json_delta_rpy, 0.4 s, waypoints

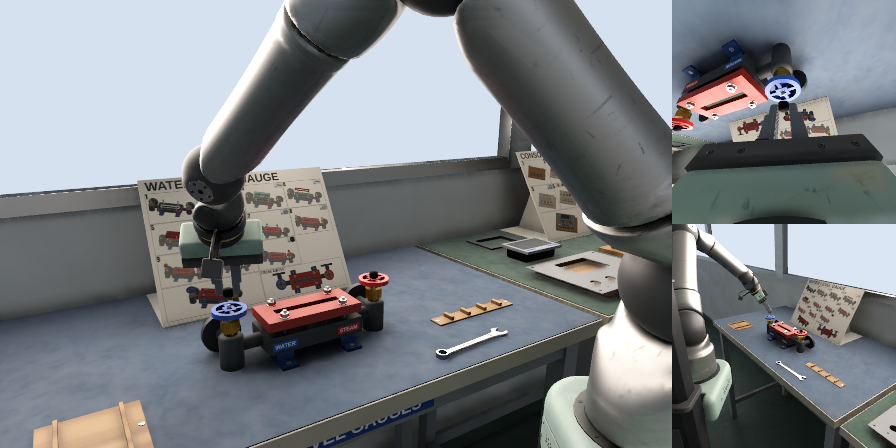R 576 -208 990, 15 -50 -85, 96 29 0, 15. Camera 321 472 1262, 12 -96 -24, -99 -12 0

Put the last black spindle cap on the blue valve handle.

{"arm": {"position": {"x": 0.0, "y": 0.1, "z": -16.7}, "rotation": {"roll": 0.2, "pitch": 0.0, "yaw": -0.2}, "grip": 0.07}}
